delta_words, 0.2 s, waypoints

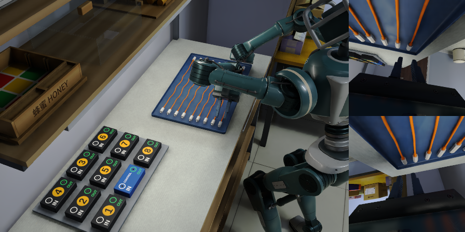R 355 995 1597, 29 65 71, -93 1 37, 24. L 196 1003 1173, -26 64 -72, 94 -1 -35, 24. Base. Camera 1882, 0 65 76, 100 0 0

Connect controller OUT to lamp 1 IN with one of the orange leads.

R down 2 tipaway 0 L down 1 B500500500
